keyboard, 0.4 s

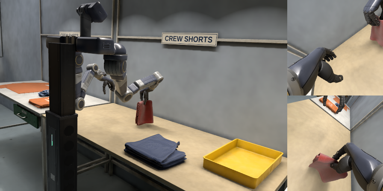R 23 423 1797, -2 100 -1, -64 -1 77, 4, tips 15 32 125, 21 50 126, 8 51 126, -13 48 122, -28 49 109. L -252 370 1893, 12 98 12, -68 17 -71, 68, tips 15 -5 125, 21 -88 125, 4 -88 125, -13 -88 121, -28 -88 109. Base. Camera 612, 1 20 98, 100 -6 0

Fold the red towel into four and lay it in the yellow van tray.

R> d18 r28 s7 i1 e11 x4 L> x1
